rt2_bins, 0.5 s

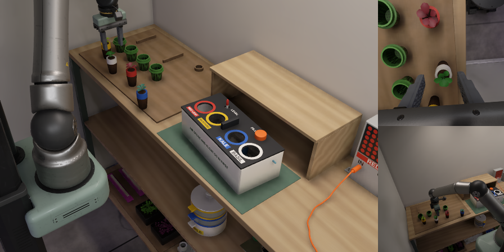R 431 413 137, 0 -1 -100, -100 0 0, 53. Base. Camera -201 -912 921, 46 62 -63, 80 -59 0

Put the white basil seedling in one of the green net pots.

0 126 141 123 128 128 128 133 128 128 128
